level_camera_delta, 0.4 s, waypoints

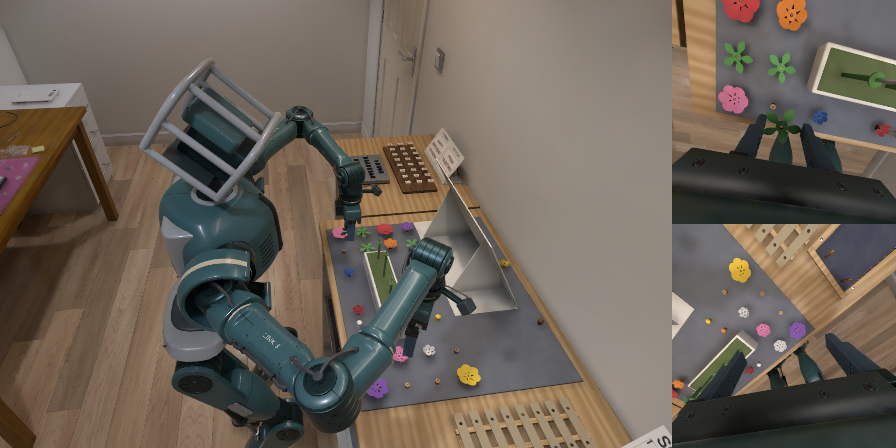R 181 754 560, -1 100 0, -37 0 -93, 110. L 56 885 1020, 0 100 0, 14 0 -99, 48. Base. Camera 1000, 1 64 77, 100 -2 0

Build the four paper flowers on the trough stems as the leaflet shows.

R500500500 L556426424500500500497 B500500500
